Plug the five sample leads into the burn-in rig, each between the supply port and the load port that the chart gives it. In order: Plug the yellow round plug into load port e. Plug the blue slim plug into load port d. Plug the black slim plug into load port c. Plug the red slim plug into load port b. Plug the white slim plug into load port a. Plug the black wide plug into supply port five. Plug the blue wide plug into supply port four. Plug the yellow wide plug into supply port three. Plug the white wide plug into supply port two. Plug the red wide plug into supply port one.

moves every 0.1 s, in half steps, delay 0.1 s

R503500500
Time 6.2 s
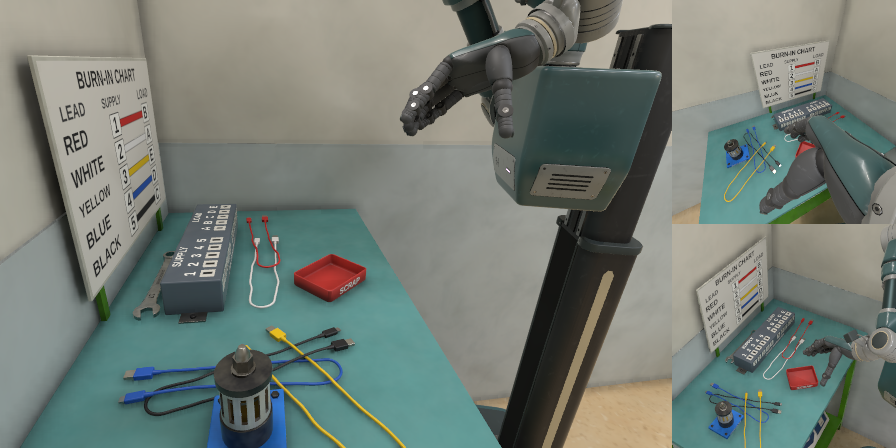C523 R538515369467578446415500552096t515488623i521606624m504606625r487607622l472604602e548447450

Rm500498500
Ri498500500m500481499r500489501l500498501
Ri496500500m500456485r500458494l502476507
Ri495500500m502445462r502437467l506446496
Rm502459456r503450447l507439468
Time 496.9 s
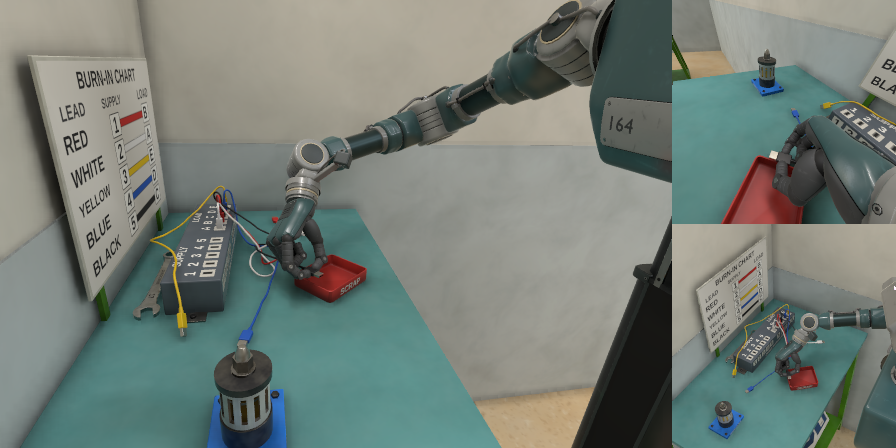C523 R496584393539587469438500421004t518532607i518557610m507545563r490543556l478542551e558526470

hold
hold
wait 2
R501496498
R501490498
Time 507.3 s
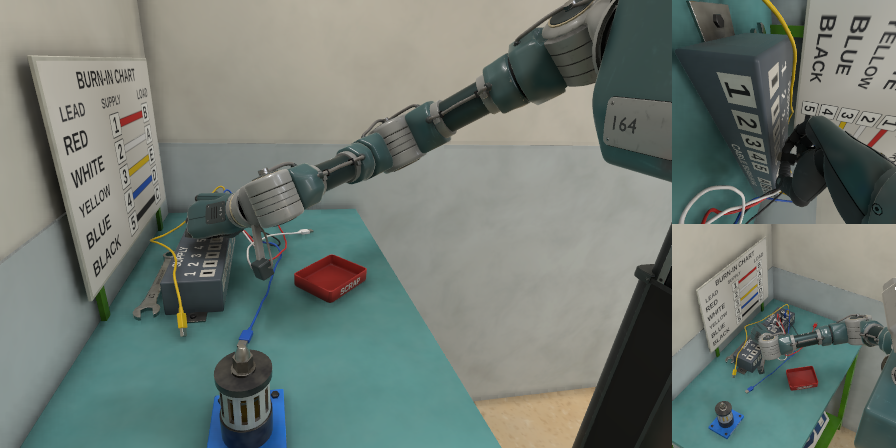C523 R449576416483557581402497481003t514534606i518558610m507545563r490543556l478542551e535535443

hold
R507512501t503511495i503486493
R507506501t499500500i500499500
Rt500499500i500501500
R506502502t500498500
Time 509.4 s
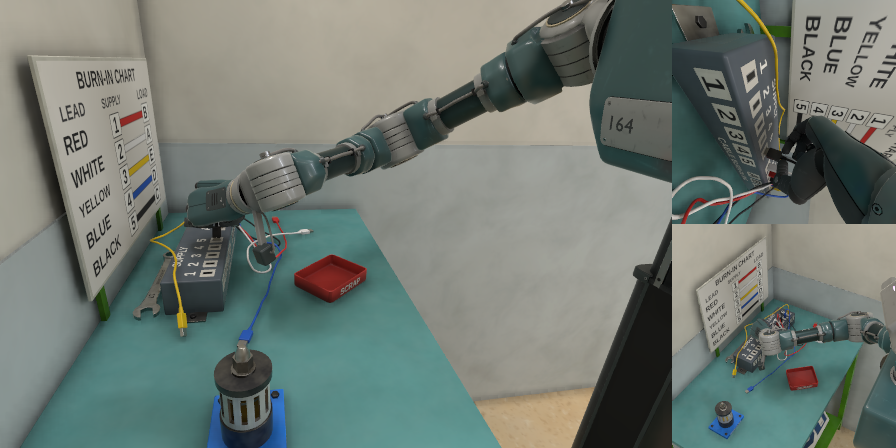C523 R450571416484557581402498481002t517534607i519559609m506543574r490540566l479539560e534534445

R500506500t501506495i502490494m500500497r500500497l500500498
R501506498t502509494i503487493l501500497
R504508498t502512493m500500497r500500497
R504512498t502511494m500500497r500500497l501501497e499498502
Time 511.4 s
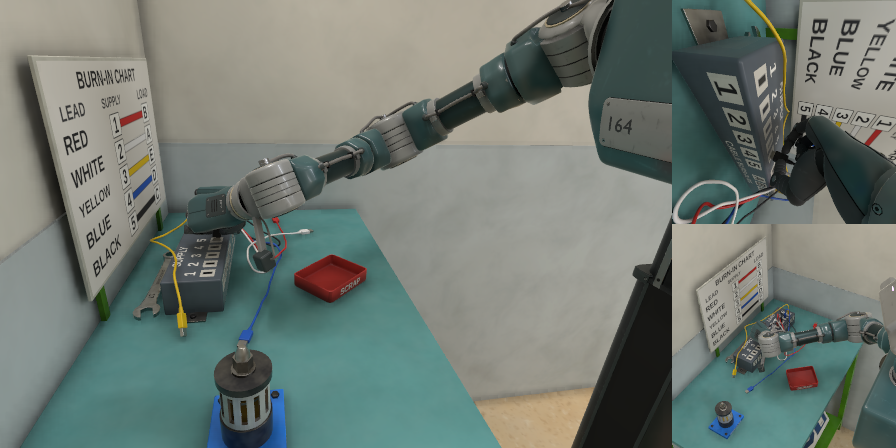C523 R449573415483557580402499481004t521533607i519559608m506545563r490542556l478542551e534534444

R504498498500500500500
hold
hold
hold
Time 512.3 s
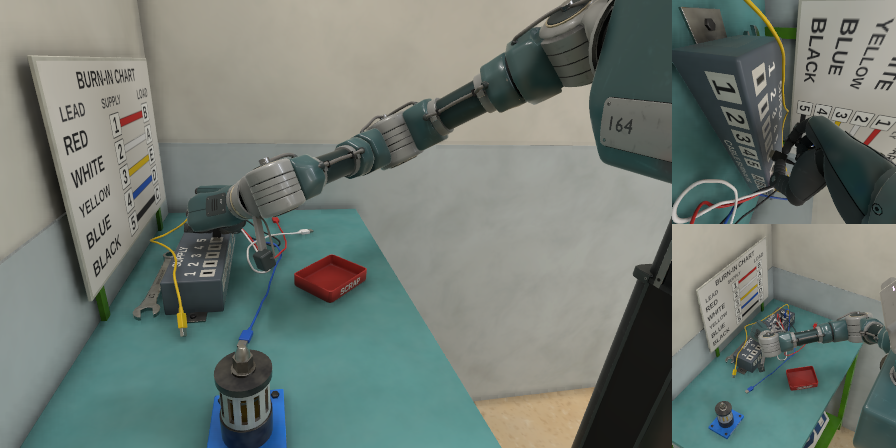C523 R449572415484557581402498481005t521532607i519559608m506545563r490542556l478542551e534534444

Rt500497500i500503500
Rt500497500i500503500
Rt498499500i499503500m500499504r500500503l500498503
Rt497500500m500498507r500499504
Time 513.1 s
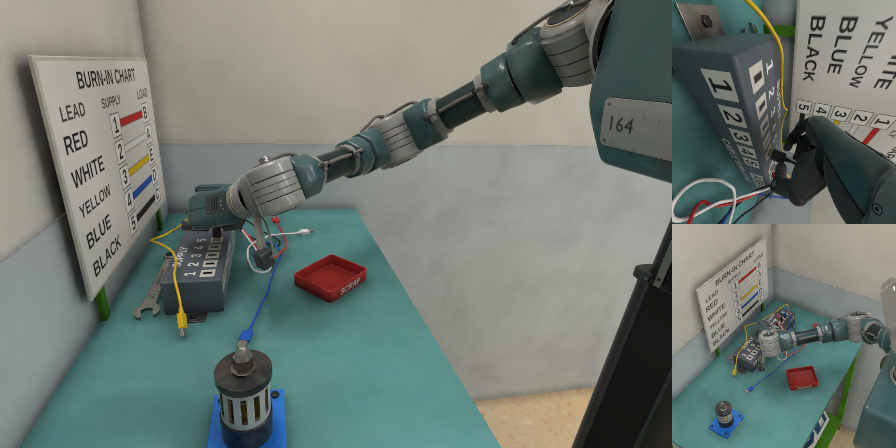C523 R449572416484557581402498481010t518529607i518565608m506543572r490540563l479540557e534534444

R500490503r500500502
R502492504r500500502l500500502
R502494504
R500496503r500500501
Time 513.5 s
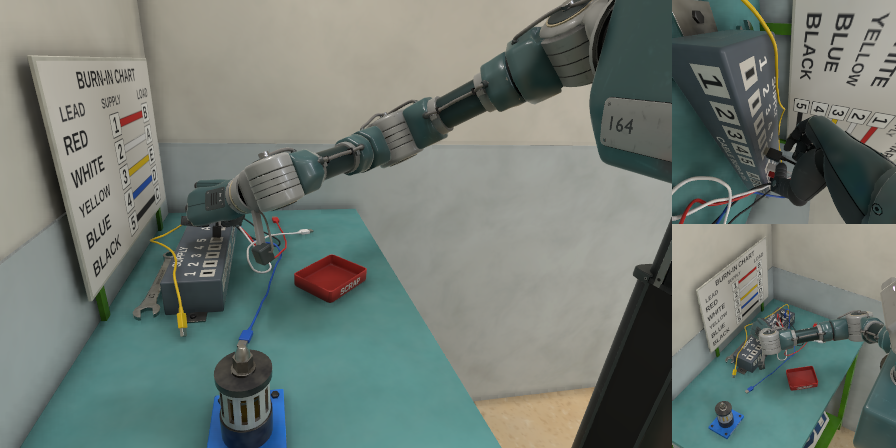C523 R449570417484557581402498481009t518529607i517565608m506543574r490540566l478540558e534533445

Rl500499501
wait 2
R505498497t500505500i501495500l501500500
R507496495
R507496495i501494500
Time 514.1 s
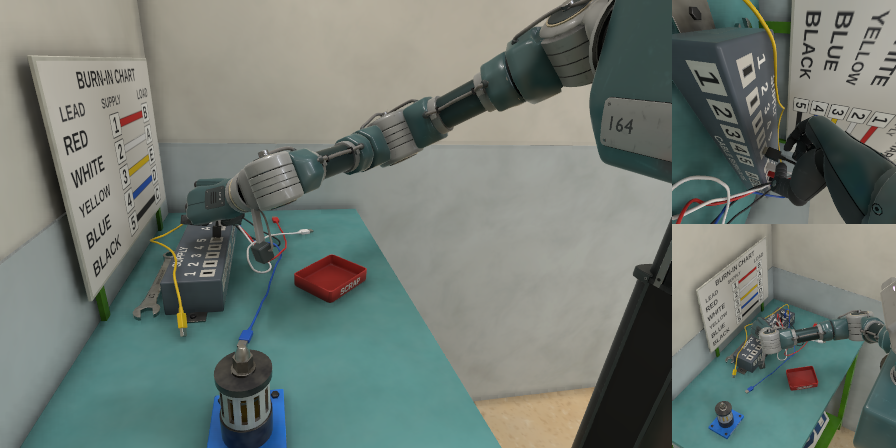C523 R449570417484557581402498481006t518532607i518562608m506543574r490540566l479539560e534533445

Rt499502500i500494500
Ri500494500
Rt500501499i500499499
Rt500502500
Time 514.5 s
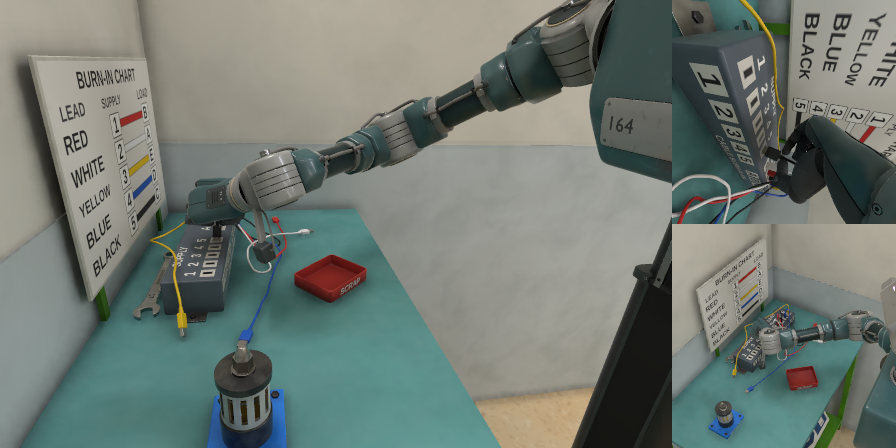C523 R449570416484557581402498481000t517535607i518557609m506543574r490540566l479539560e534533445

Rt500503500
R504498498t500504500
hold
Rt500504500
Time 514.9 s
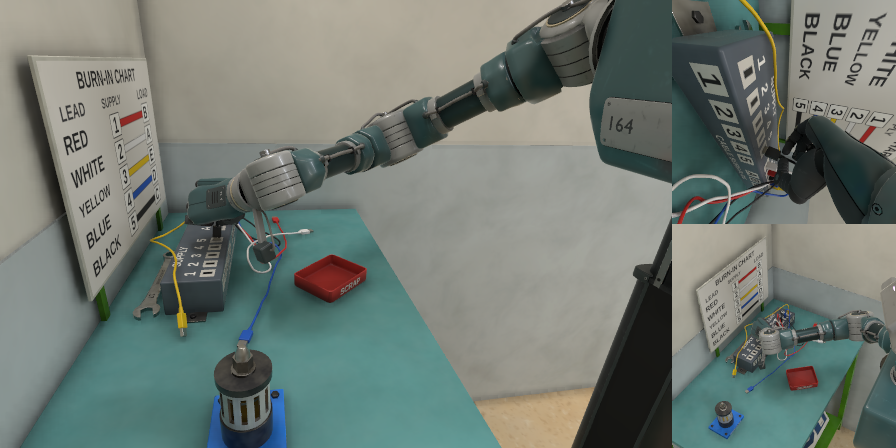C523 R450570417484557581402498481000t517538607i518558608m506543574r490540566l479539560e534533445

hold
Rt500503500
Rt500503500
Rt500504500
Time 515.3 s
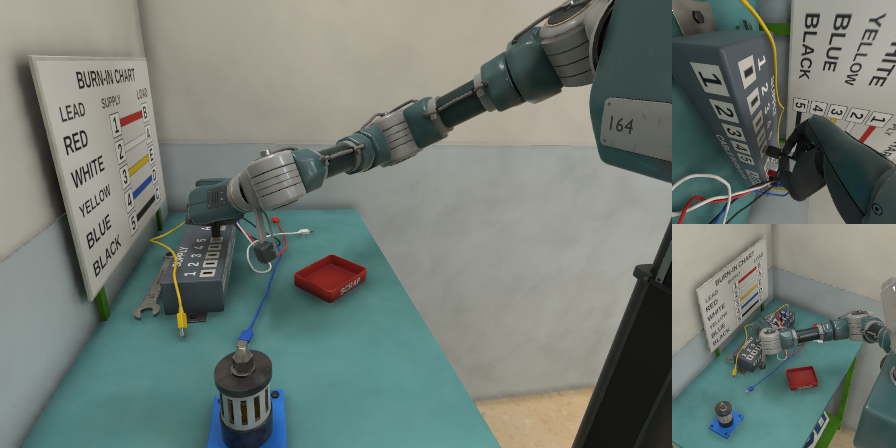C523 R450570417484557581402498481000t517541607i518558608m506543574r490540566l479539560e534533445

Rt500504500
R501500498t500504500
R500500500t501502498i501497499
R500502500t501506495i501492496m500500498r500500498l500500498
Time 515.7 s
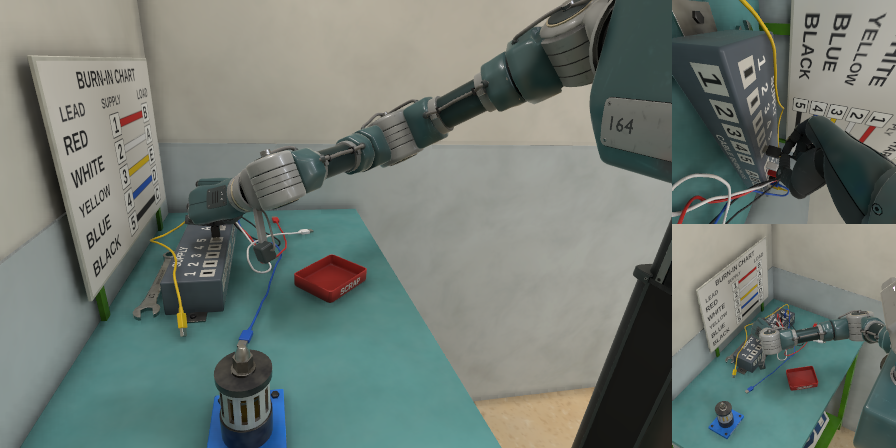C523 R450570417484557581402498481000t517544607i518559608m506543574r490540566l479539560e534533445

R501504498t502508494i502490495m500500497r500500497
R504506498t501505497i501494498m500500497l501500497
R504506498t501506497i501494498m500500497r500500497
Rt502507496i501493497m500500497r500500497l501501497
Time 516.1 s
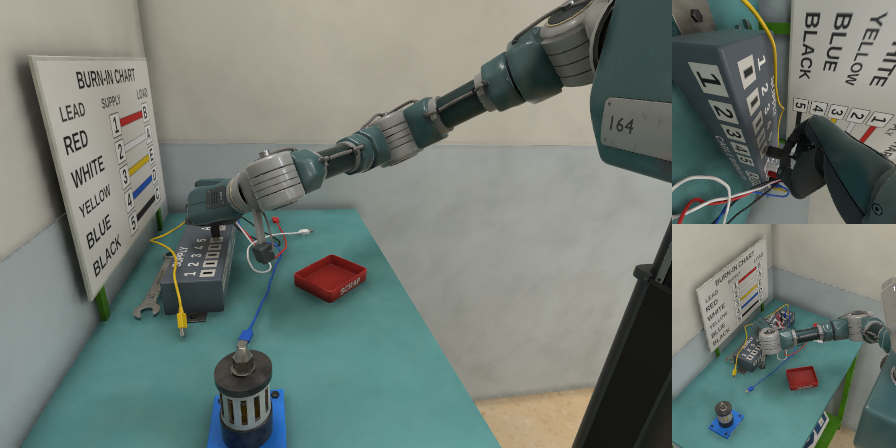C523 R449570417483557581402498481000t517544606i519556607m506543571r490540563l479539557e534533445

Rt502508495i502492496m500500497r500500497
Rt502510494i502491495m500500497r500500497l500500498
Rt502511493i501490495m500500497r500500497l500500498
Rm500500497l500500498
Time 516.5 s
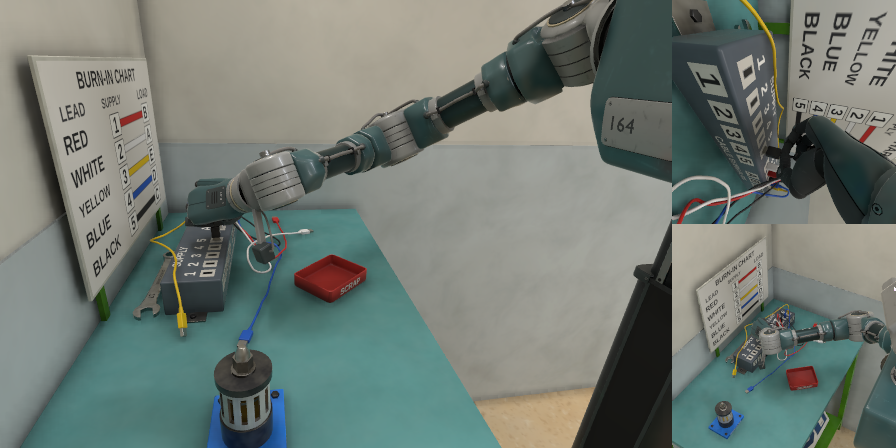C523 R449570417483557581402498481000t518545605i520555606m506543568r490540560l479540554e534533445

Rm500500497r500501498l500501498
Rm500501498
R506508499m500501498r500501498
R506510499m500501499r499501499l500501499
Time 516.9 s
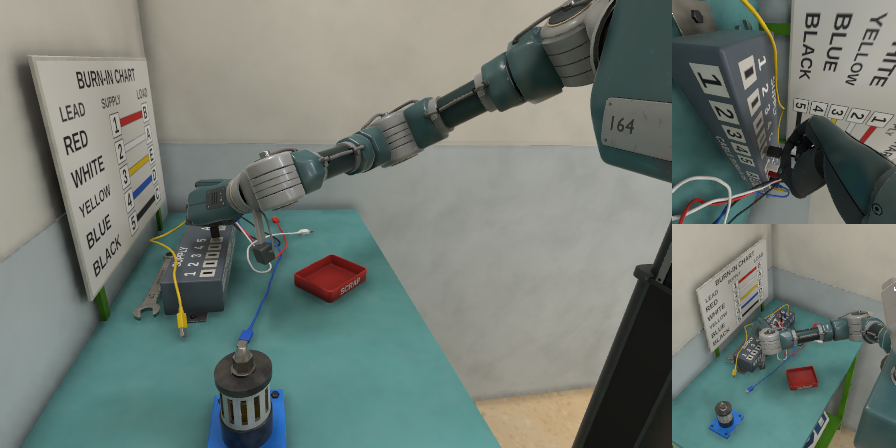C523 R449570417483557581402498481000t517546605i519555606m506544564r490541558l479541552e534533445

R507512501m500501499r499501499
R507514501r499501499
R507516498r500502499
R507518498
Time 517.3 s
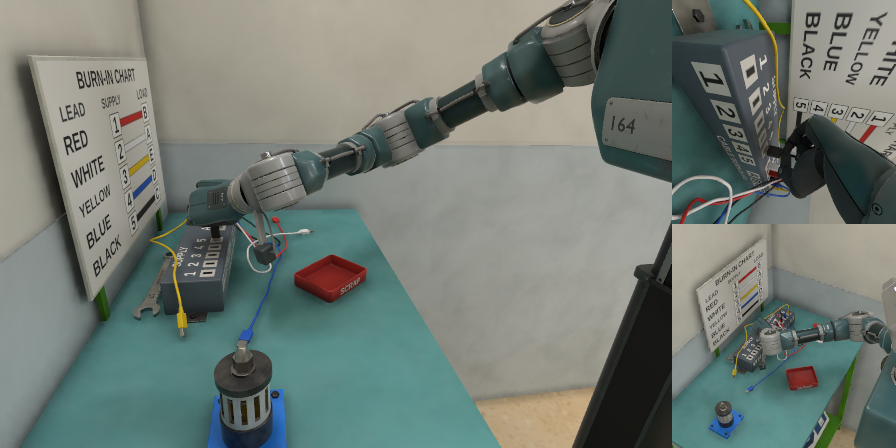C523 R450571417483557581402497481000t517546605i519555606m506545563r490542556l478542551e535533445

R507520498
R507520501
R507514501
R506514499
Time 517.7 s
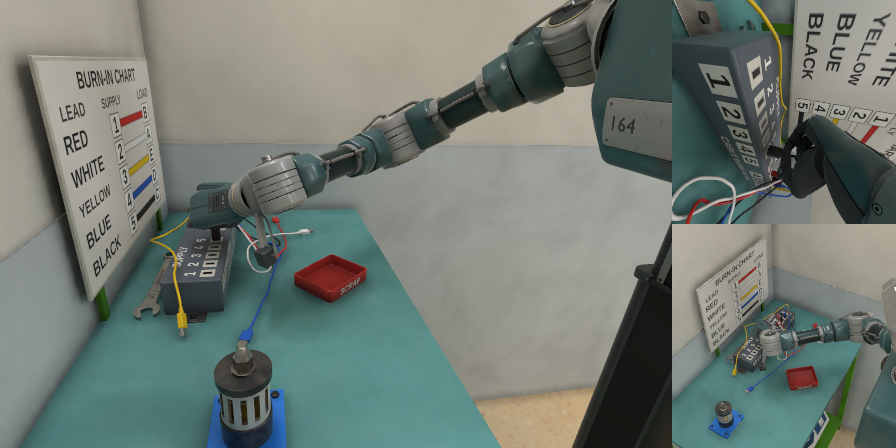C523 R450572417483557580402497481000t517546605i519555606m506545563r490543556l478542551e535534445

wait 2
R506510499t502508495i501492496m500500501r500500501l500500501
R506506499t501497499i500501499m500500502r500499502l500500503
R504502501t500485501i498510501m500499506r500499505l501498507
R506498499t500483500i498513502m500499510r500498505l500498504
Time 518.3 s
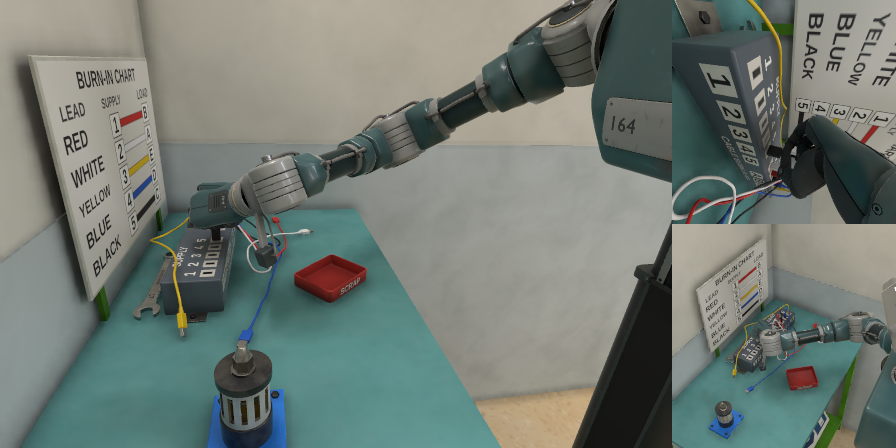C523 R450572417483557580402498481000t517544604i519556605m506545564r490543558l478541553e535534445

Rt500482501i498513502m500499508l500499503
R504496498t501489501i499509501m500500505r500500502l500500502
R502492494t501496501i500502500m500500503r500500502
R503490487t500500501i500499500r500500502
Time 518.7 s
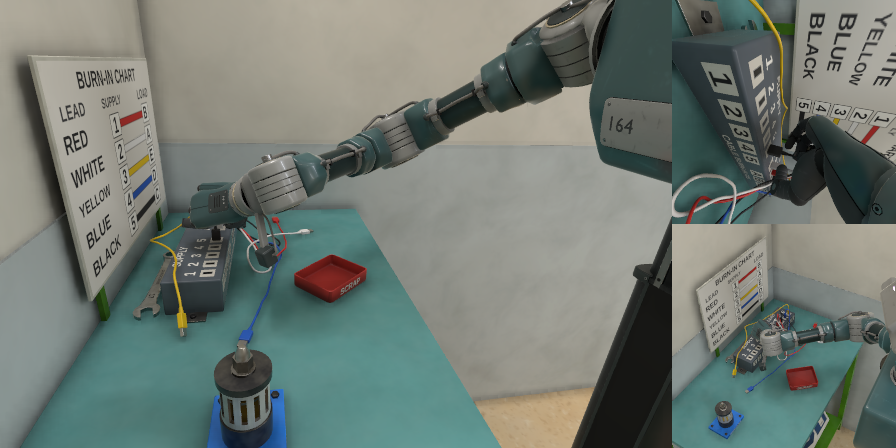C523 R450572417484557581402498481016t517525605i517570608m506544573r490541562l478540557e535534445

R506486477r500500502l500500501
R510482466r500500502
R513476453i500499500
R515472448498500499500r500499501l501500501
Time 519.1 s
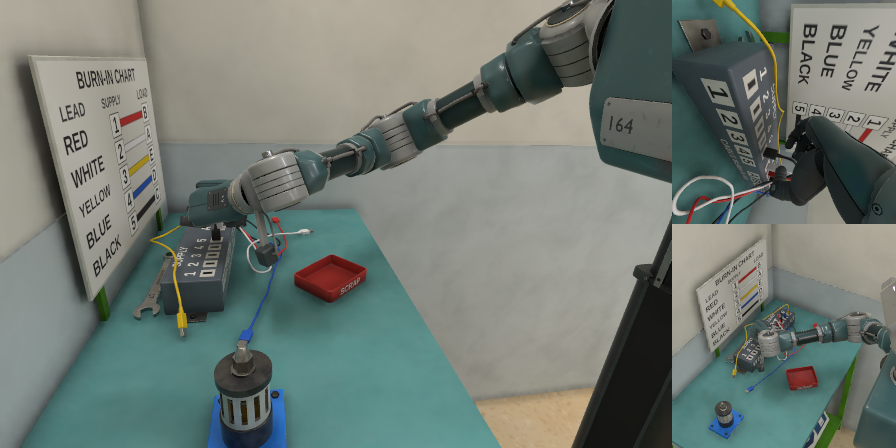C523 R451569412484557581402498481016t517525606i517569608m506544575r490541565l478540559e533534442

R513476459491502498500r500499501
R511484478480504496500l501499501e496494499
R513490485470506496500e502496507
R515492479464508496500e505502507
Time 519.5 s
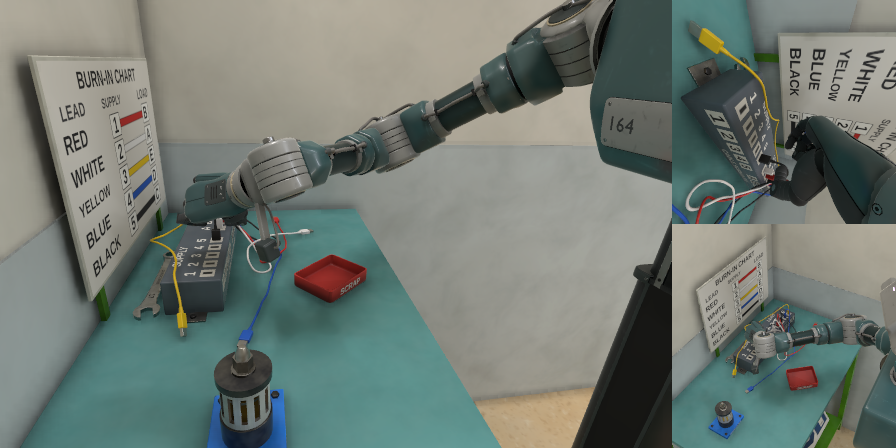C523 R454565404486563577402499483016t517525606i517568607m506544575r490540566l479539560e532534440

R519494471463508495500
R521494468461508494500
R523496467463508495500
R523498467461508496500
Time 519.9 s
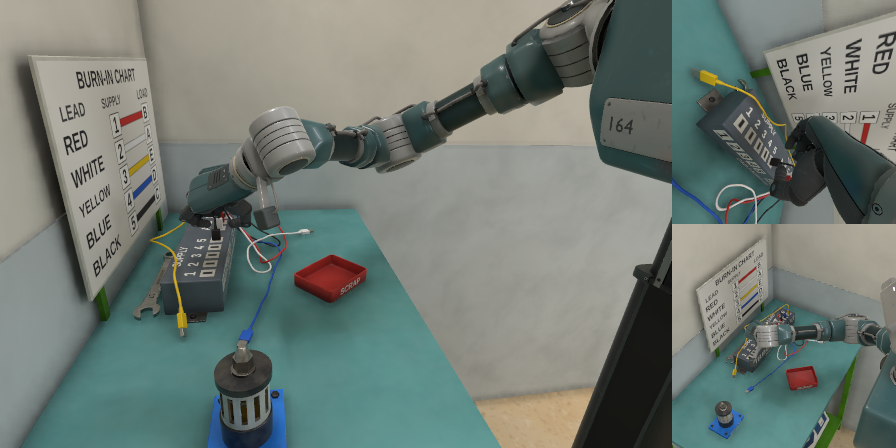C523 R458565398493583555401499489016t517525606i517568607m506544575r490540566l479539560e534536441

R522498464461508496500
R524500465461510496500
R525500464463510498500
R524500465462508499500
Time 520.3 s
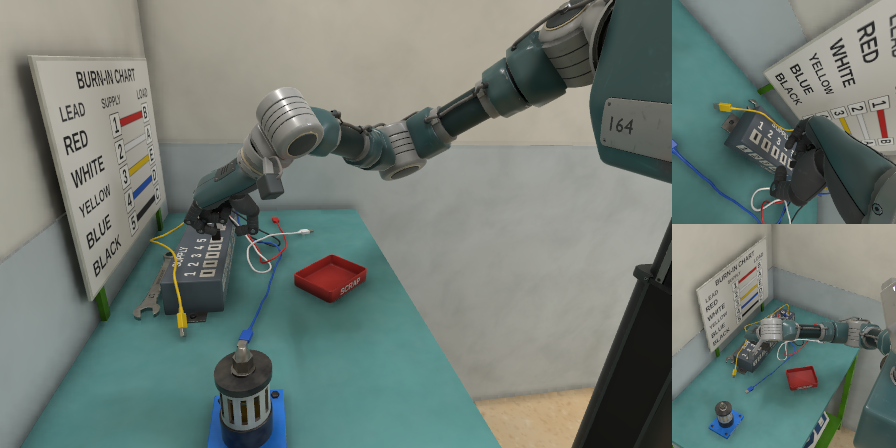C523 R462565390498595530400500496016t517525606i517568607m506544575r490540566l479539560e537540441

R524498465462508499500
R524500465462508499500
R524500465462508502500e528520507
R524502465462508502500e532520508
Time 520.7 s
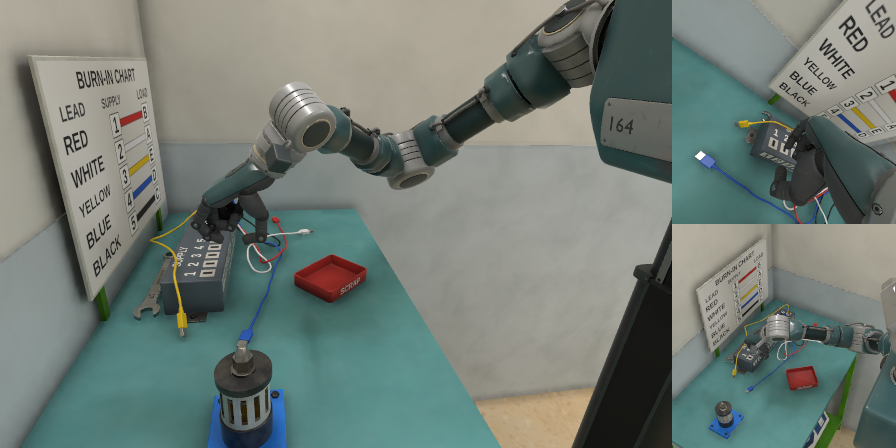C523 R467565383500600506400500501016t517525606i517568607m506544575r490540566l479539560e541544441

R523508467462508502500e536524507
R523518467462510502500
R520530470462510502500
R519544474463508503500
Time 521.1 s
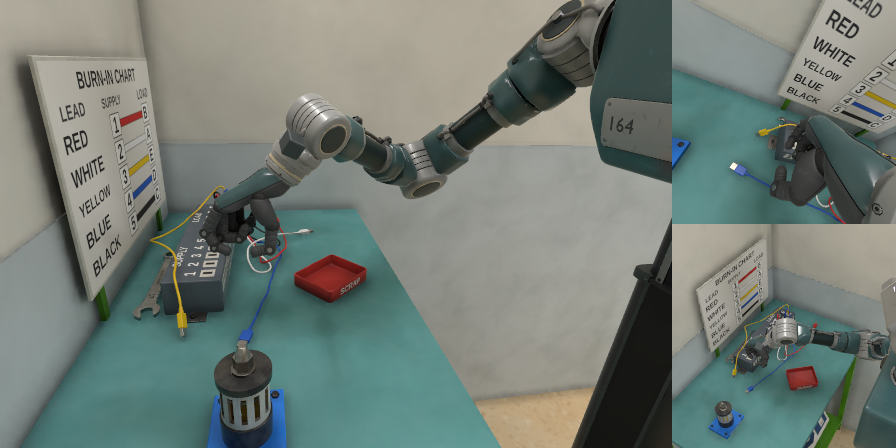C523 R471567374498598478400500507016t517525606i517568607m506544575r490540566l479539560e549549442

R517562480465508505500
R512572486471508504500
R506566492482504503500
R503550497
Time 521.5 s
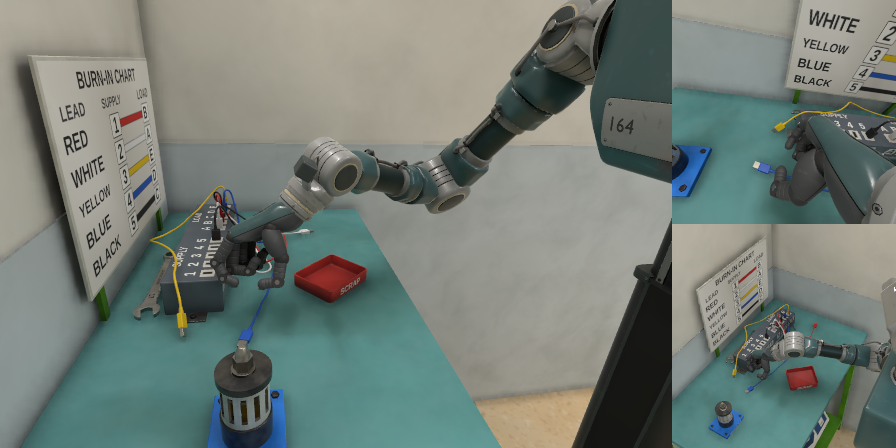C523 R474579369495589455401501513016t517525606i517568607m506544575r490540566l479539560e561556443

R501528498
hold
hold
hold
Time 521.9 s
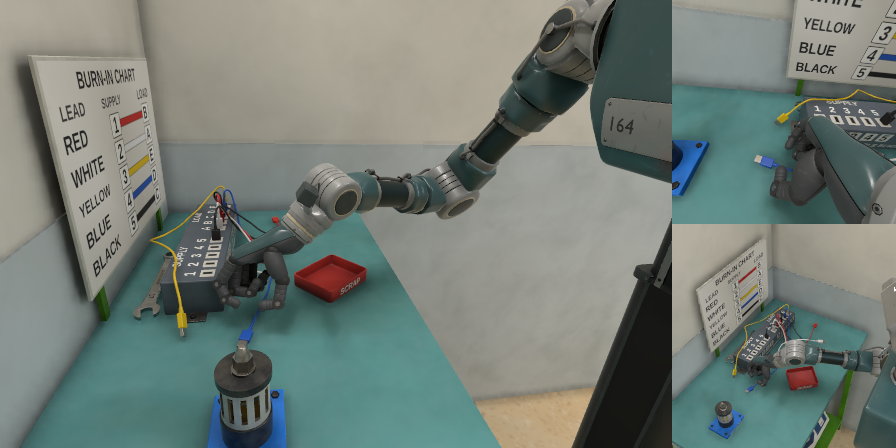C523 R474586369494587452401500513016t517525606i517568607m506544575r490540566l479539560e565558442

R503500497t500501500i500499500m500500499
R504504493t500504499i500496499m500500498r500500498l500501498
R503506490t500501500i500499500m500500499r499500500l500500499
R502506488m500500501r500500501
R500506487m500500501r500500501l500500501
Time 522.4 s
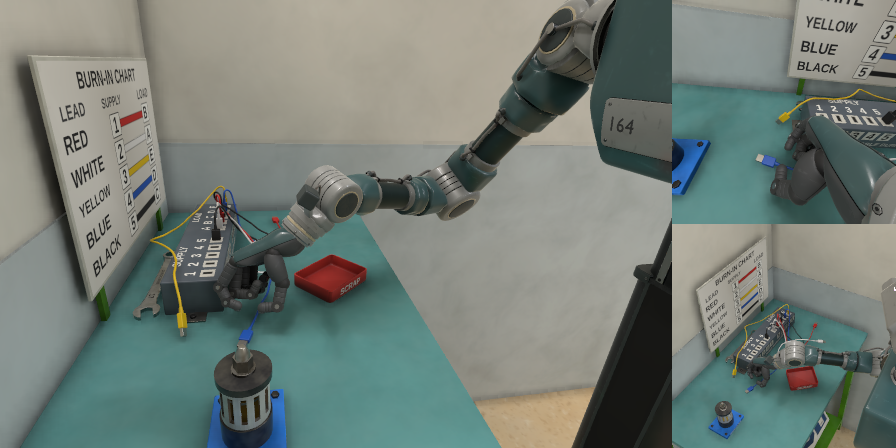C523 R474587367494588452401500513012t517527606i517566607m506544573r490540565l479539559e565559441

R502506488
R502504488
R502504488
R502506488
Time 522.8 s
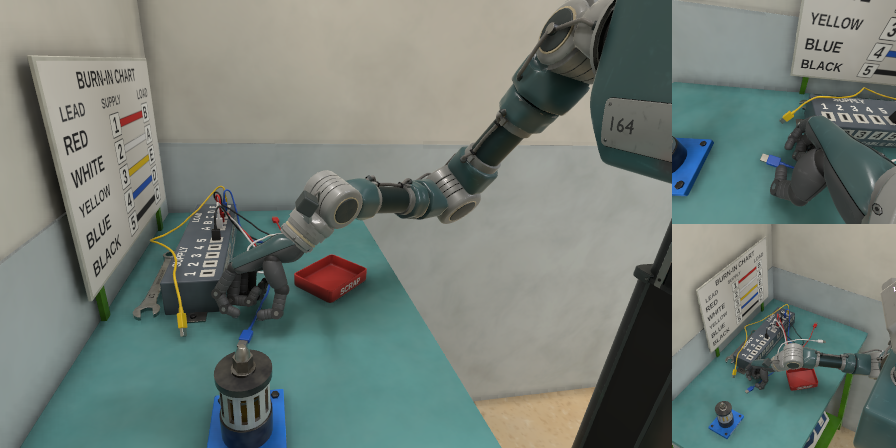C523 R474588365494588452401500513014t517527606i517567607m506543574r490540566l479539560e564560439

R502506488
R503508490
R502508491
R502508491
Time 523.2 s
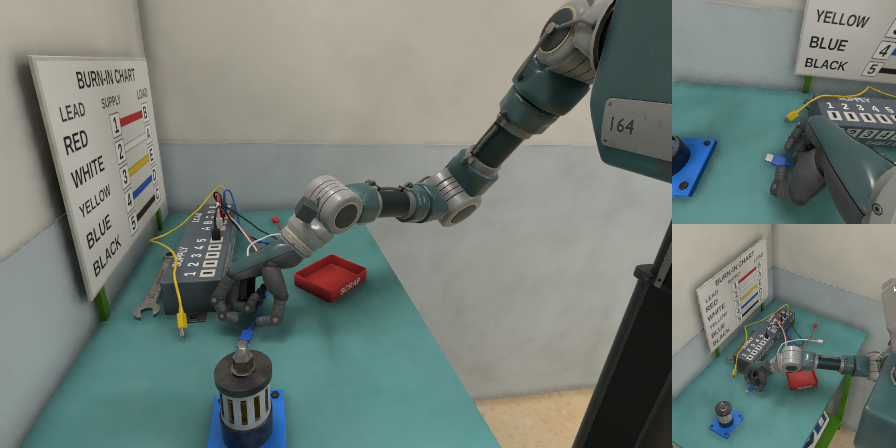C523 R474590363494588452401500513014t517527606i517567607m506543574r490540566l479539560e564560437

R501508493
R501508496
R503510497
R504510498
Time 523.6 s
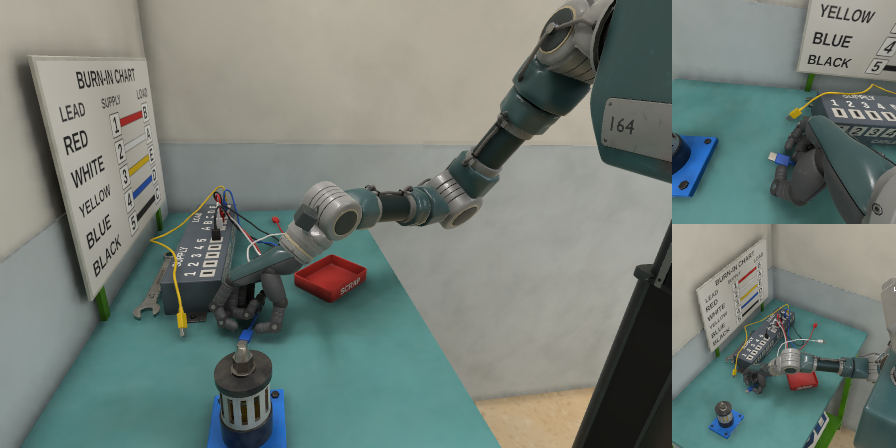C523 R474592362494588452401500513014t517527606i517567607m506543574r490540566l479539560e565561436

R503510500
R501510498
R501510498
R501512498
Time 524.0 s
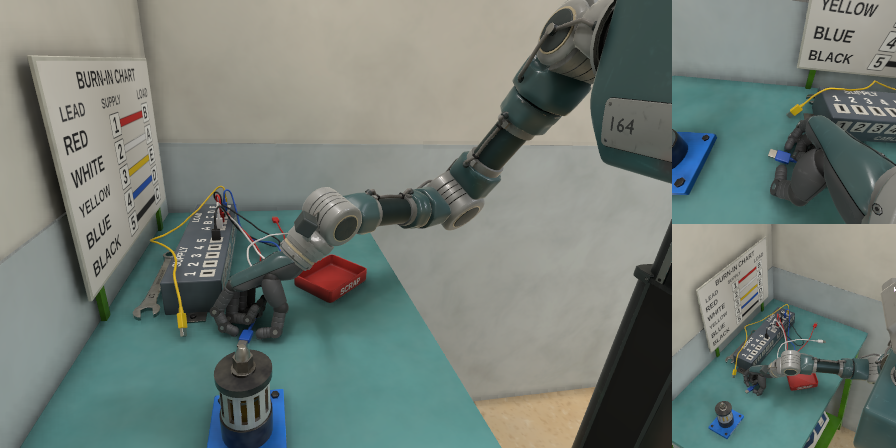C523 R474594362494587452401500513014t517527606i517567607m506543574r490540566l479539560e565562436

R501498498
hold
hold
hold
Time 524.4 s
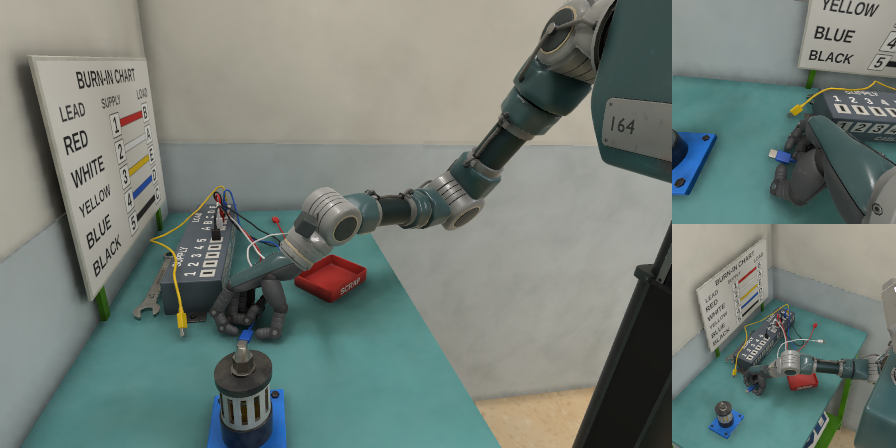C523 R474594362494588452401500513014t517527606i517567607m506543574r490540566l479539560e565562435

hold
hold
R503500500
hold
R503502500
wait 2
R501502496t500505500i500495500
hold
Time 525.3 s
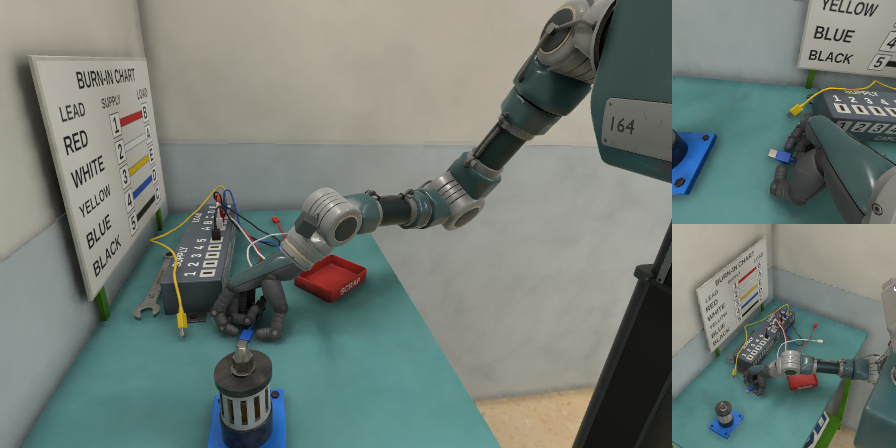C523 R474594362494587452401500513014t517527606i517567607m506543574r490540566l479539560e565562436

R501504496
R501506496i501495500
hold
R503508497t500502501i501496501
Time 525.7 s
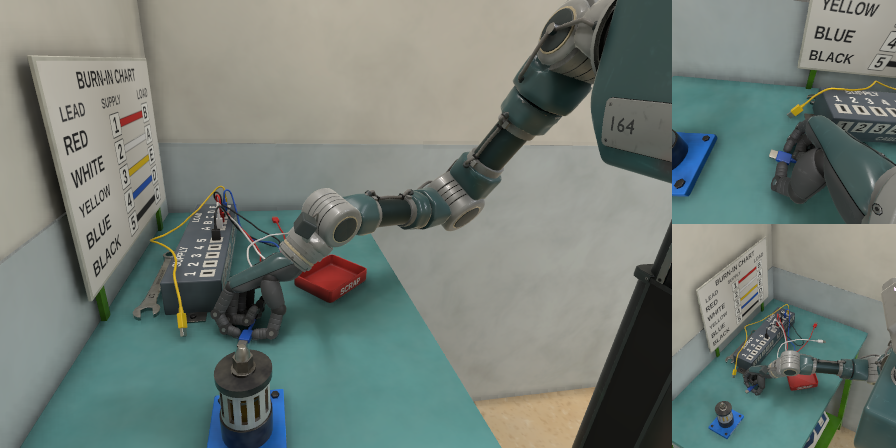C523 R474594362494587452401500513006t518531606i518561607m506543574r490540566l479539560e565562435

Rt500498500i499500500
Rt500502499i500497499m500500499r500500499l500500499
Rt500506497i501494496m500500497r500500497l500500497
Rt501509496i502492496l501500497
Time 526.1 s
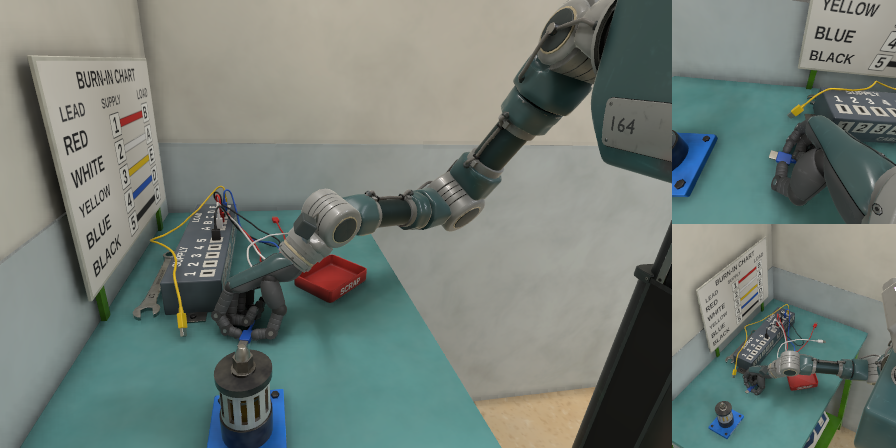C523 R474594362494587452401500513005t518531605i518560607m506544574r490540566l479539559e565562435

Rt500508497m500500497r500500497
Rt500509496i501490496m500500497r500500497l501501498
Rt500511495i501489495m500500497l501500498
R504502498t500514493i502485492m500500497r500500497l500500498
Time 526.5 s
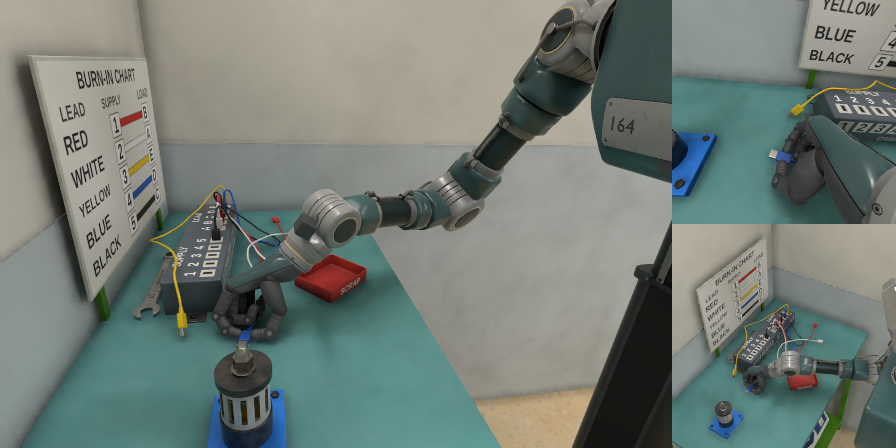C523 R474594362493587452401500513004t518533606i518560607m506544569r490540562l479540556e565562435

R503496500m500500497r500500497l500500498
R503488500t501515492i503484491m500500497l500500498
R501476498502500501500t501514493i500486492m500500497r500501497l500501498
R503456497t501509496i500490495m500500497l500501498
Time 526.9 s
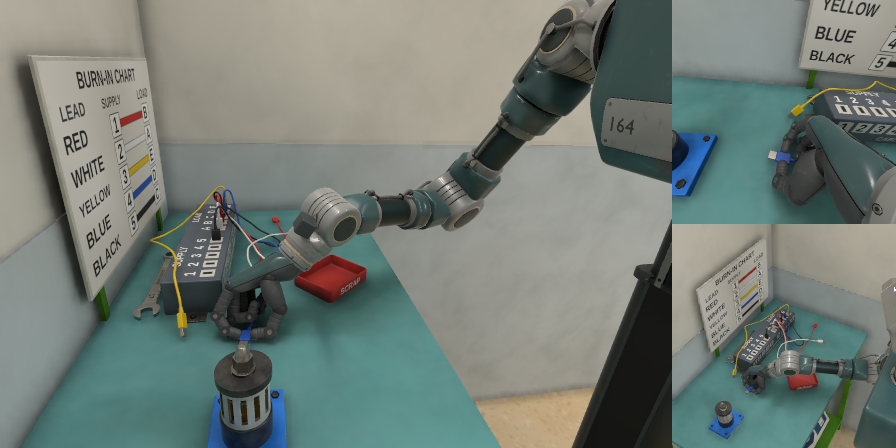C523 R474593362494588452401500513003t518533606i521559608m507544566r490540559l479540553e565562435

R501434498506498499500t501507497i502492496m500501498
R502414507514496499500t500507496m500501498r500501499l500501499
R503406518523494498500i501492495m500501499
R506416531531492497500t500509495i501490494r499502499
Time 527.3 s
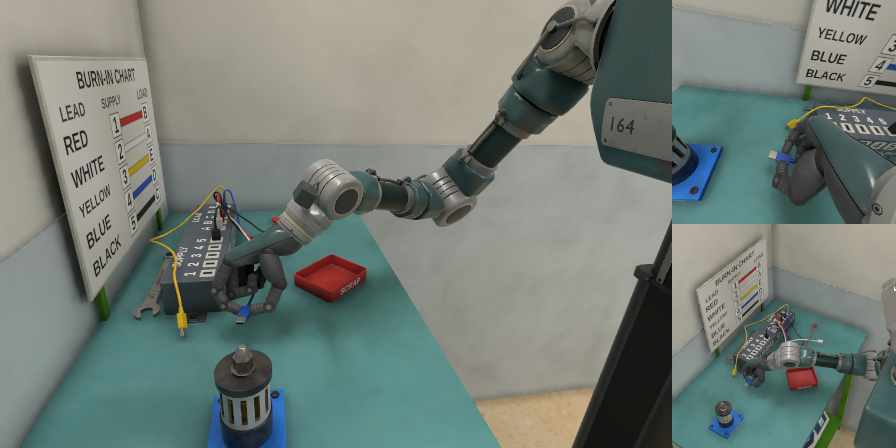C523 R474581363494590456401500512004t518533606i519559608m506544563r490541557l478541551e560559436

R507430542534490497500t501511494i502488493
R505452551537490497500t501513493i502487492
R501472555538490498500t501514492i502486491
R497488557538490498500t501513493i501487492
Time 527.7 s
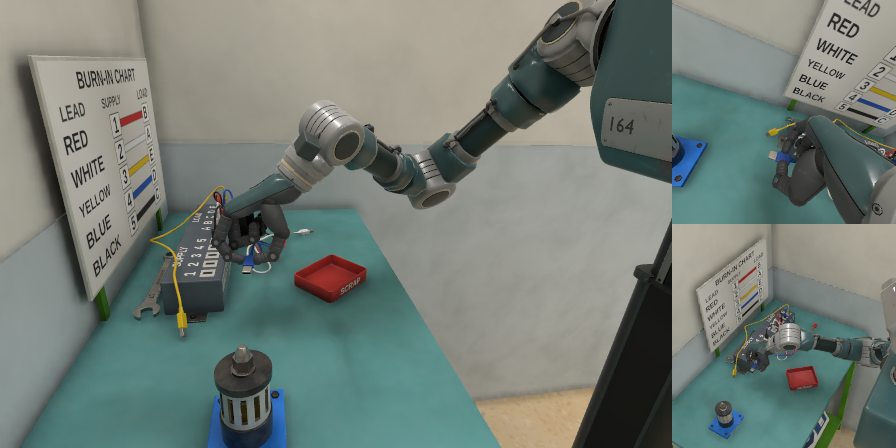C523 R474566374498598482400499505004t518533606i518559608m506545563r490543556l478541551e549550442

R491494558537490500500t501511494i502488493
R484498557538490501500t501506497i500492496r500501499l500501499
R477498556537492502500e481466523
R469500555537492502500
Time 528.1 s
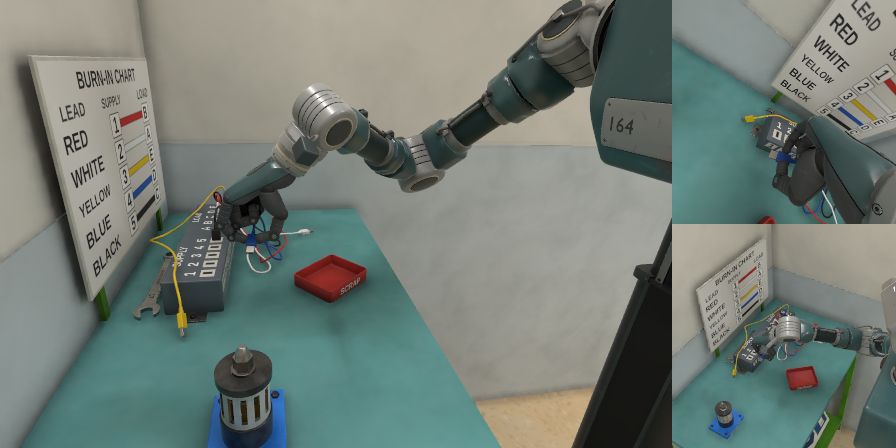C523 R472565386498600505400498499004t518533606i519559608m506545563r490543556l478542551e546545446

R465498554537492502500
R459500552539492504500
R453500550537490505500
R453504547537490505500t500508496i501491495l501499501
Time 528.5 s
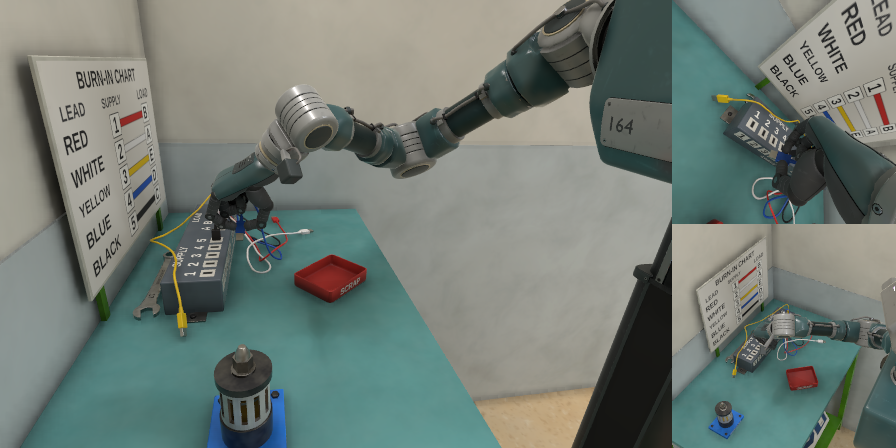C523 R464565399495595532400498492004t518533607i519559608m506545563r490543555l478543550e542539448

R454510542536492507500t501510495i502489494
R463516532533494507500t501512494i502488493
R474518522529494506500t501513493i503486492
R487522513520494504500t501515491i502485490
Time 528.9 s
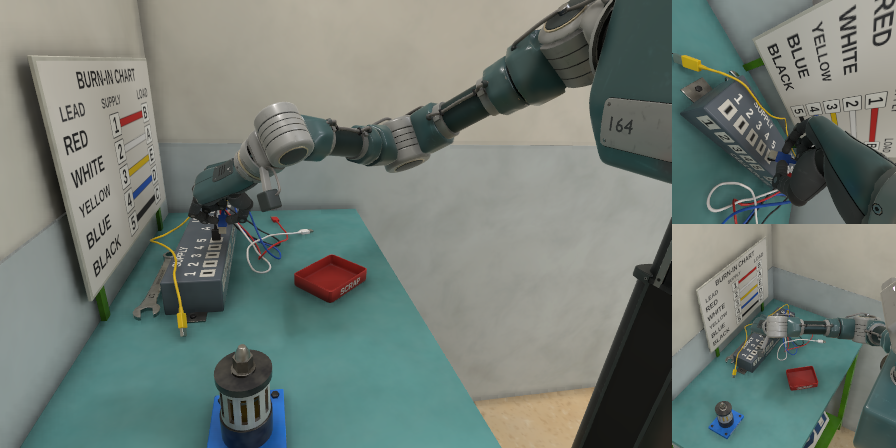C523 R453567409489582557401497485004t518533607i518559608m506545563r490543555l478542551e538536447

R496522505513496503500t500511494i502489493
R500514500t500507497i501492496
hold
R501500498
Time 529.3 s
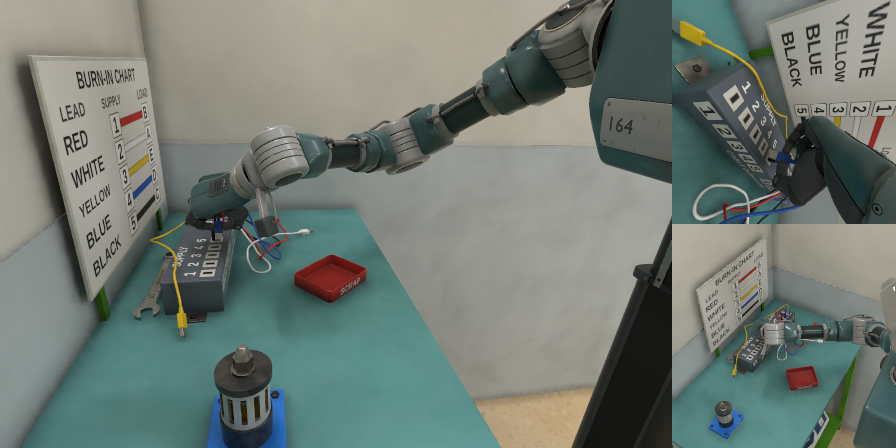C523 R452571411486576563402497483004t518533607i518559608m506545563r490543555l478542551e538537446

hold
hold
hold
R503502497490498497500
R501506496481496492500
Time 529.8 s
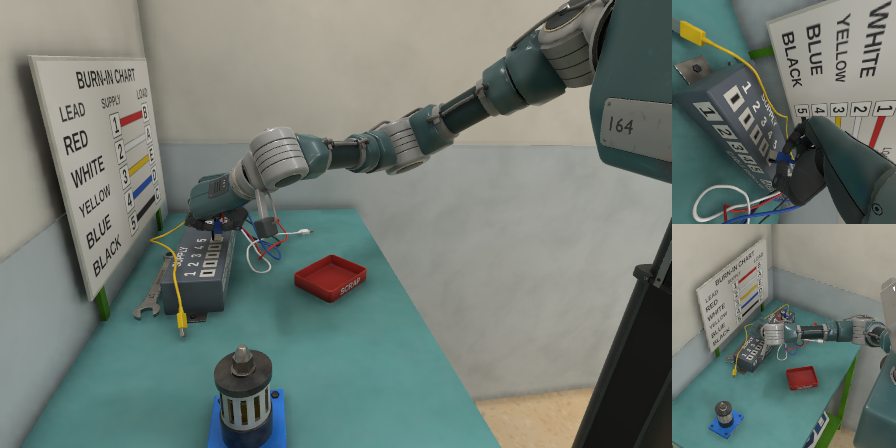C523 R451571411486577562402497482004t518533607i518559608m506545563r490543555l478542551e538537446

R501506496481496489500
R500506497484496492500
R501504496490496494500
R503504497
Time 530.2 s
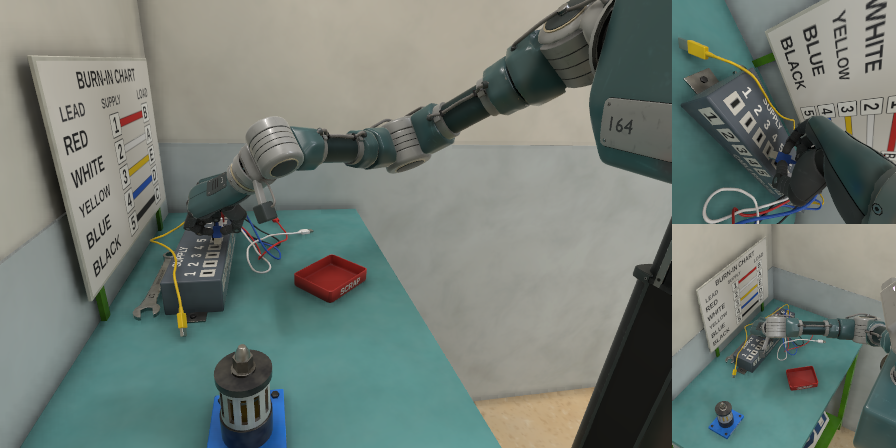C523 R451573410490585551402501480004t518533607i518559608m506545563r490543555l478542551e539537448

R503502497
R503502497
R504502495
R503502497
